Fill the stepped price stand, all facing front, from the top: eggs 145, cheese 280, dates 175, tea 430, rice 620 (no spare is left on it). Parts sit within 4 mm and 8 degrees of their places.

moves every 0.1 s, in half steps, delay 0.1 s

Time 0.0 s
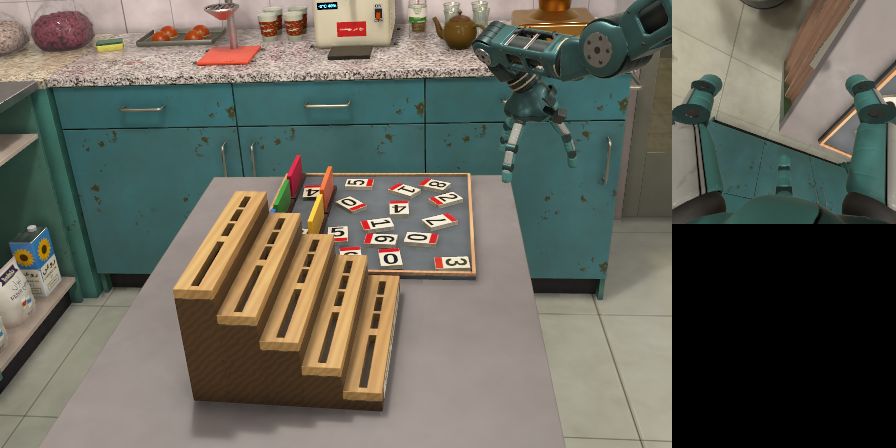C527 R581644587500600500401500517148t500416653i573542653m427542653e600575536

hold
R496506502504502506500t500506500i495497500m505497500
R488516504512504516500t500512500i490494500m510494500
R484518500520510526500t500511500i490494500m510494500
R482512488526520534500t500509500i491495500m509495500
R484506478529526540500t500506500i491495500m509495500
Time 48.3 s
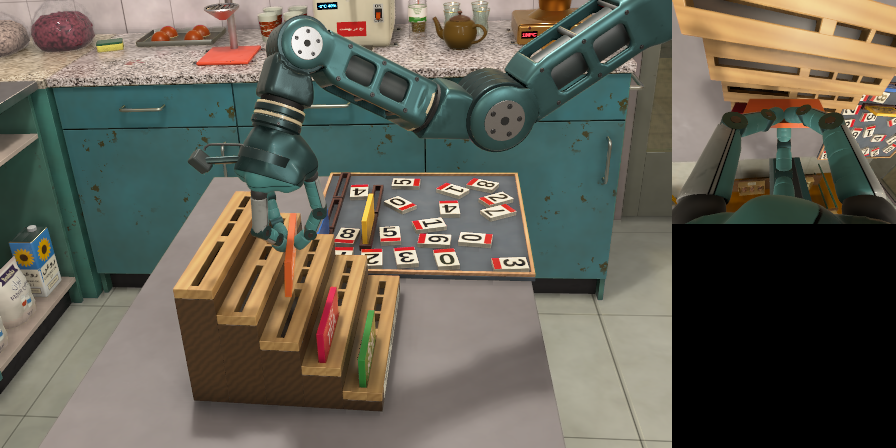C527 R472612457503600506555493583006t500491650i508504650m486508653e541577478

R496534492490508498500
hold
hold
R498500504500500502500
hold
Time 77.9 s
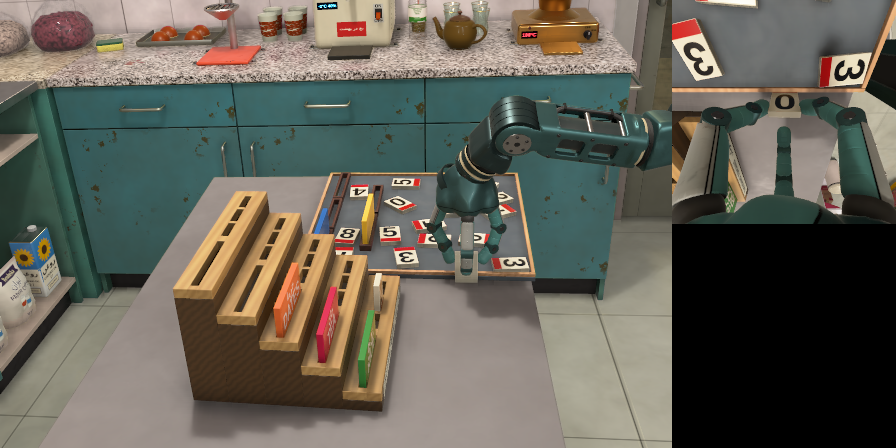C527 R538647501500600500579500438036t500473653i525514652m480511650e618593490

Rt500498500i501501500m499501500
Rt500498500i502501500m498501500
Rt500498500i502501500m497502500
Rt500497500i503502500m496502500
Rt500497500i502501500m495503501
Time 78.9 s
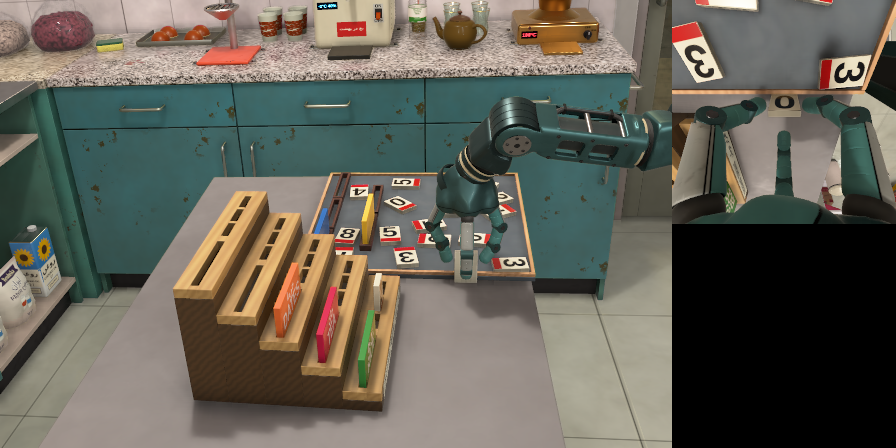C527 R538647501500600500579500438049t500467653i529517653m472516652e618593490

hold
hold
hold
R502486500
R500470500t500504500i497499500m502499500
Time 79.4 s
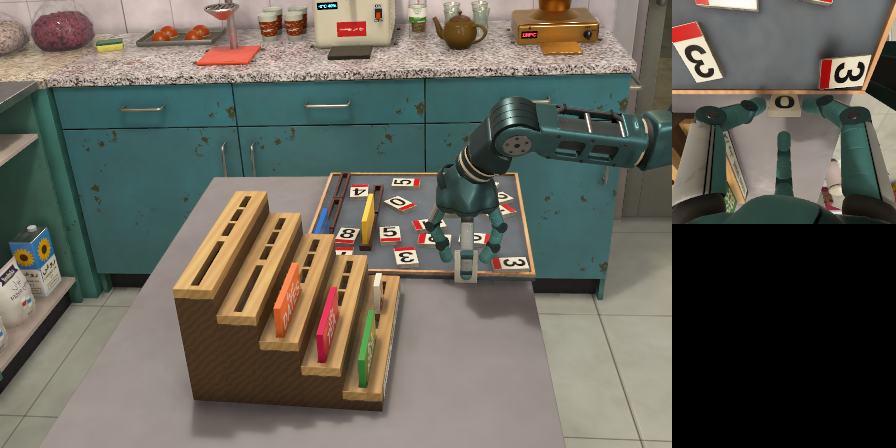C527 R538647501500600500579500438050t500467653i529517653m471517652e618593490

R500460500498502502500t500506500i493496500m504498500
R500456500494510504500t500506500i496497500
R500460504478530508500t500506500i495497500m504498500
R498470506458552513500i496498500m504498500
R500482506448564517500m504498500
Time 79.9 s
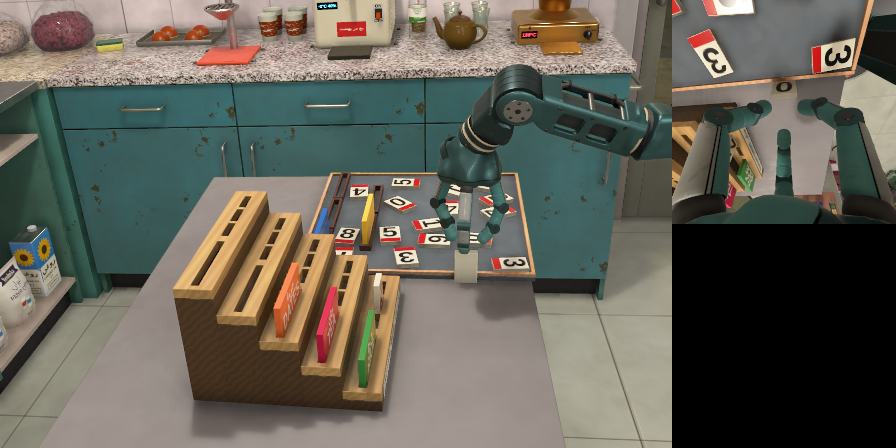C527 R538636501494599488568495427037t500475653i523513653m476514652e617593490

R502492506444570515500t500503499i498499499m502499499
R502494504442574513500t500505498i495497498m505497498
R502496502444576511500t500500499i499500500m502499500
R500496500444576507500t500498501
R500494500444576505500
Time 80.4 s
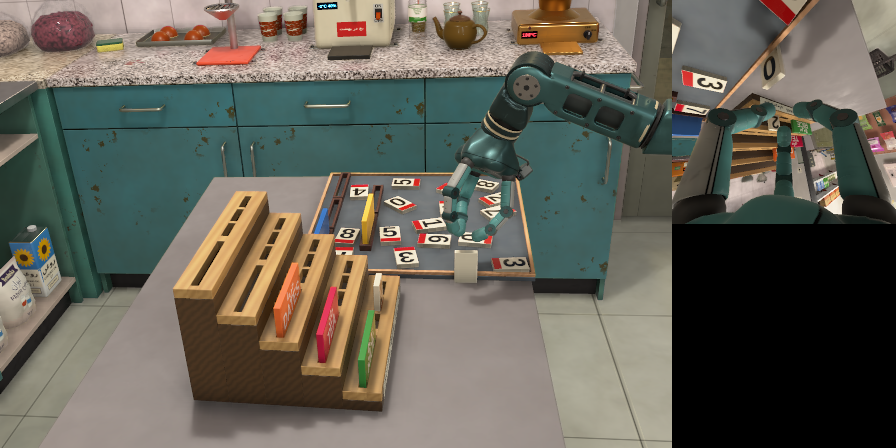C527 R537633501459579454511455412027t500479651i519511652m480511652e622593487

R500494500446576501500
R498494498446576499500
R498496498444578495500
R498496498446578489500
R496500498446576485500
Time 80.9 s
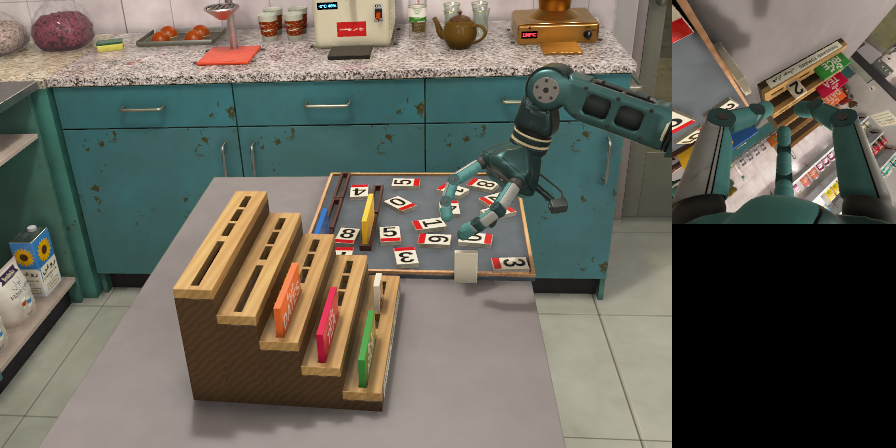C527 R536631501426556462459418459030t500477653i520511652m480512652e627592482

R496502500446576483500
R498508504448578479500
R500510504450578477500
R502510504452576475500
R504508506454576471500
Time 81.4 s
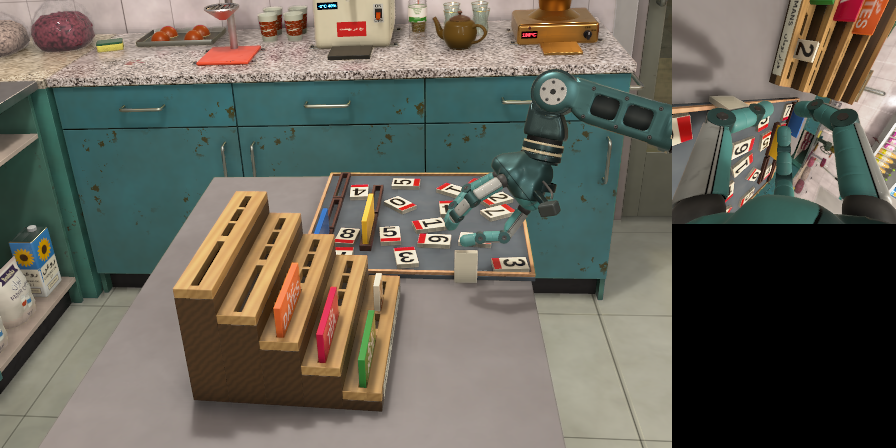C527 R535633502420559493443427538030t500477653i520511652m480512652e629591481

R504506508454576469500
R504504508454576465500
R504502510452574461500
R504502510453572459500
R504506510457570459500
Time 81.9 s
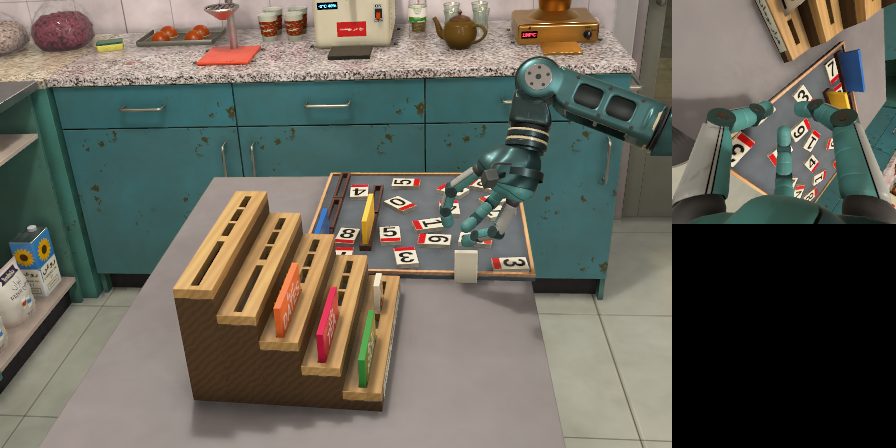C527 R537635504447584511476472593030t500477653i520511652m480512652e623592485

R504512508461564459500
R506524504470544470500
R504532502484524482500
R504522500494510492500
hold
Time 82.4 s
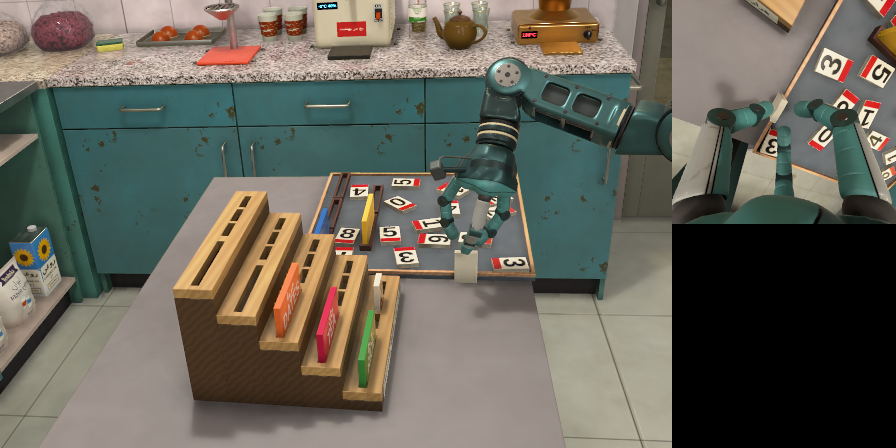C527 R539640506476597504514500599030t500477653i520511652m480512652e613593490

hold
R500500500
R498502500
R498508500
R500512502t500504499i498499500m502499500
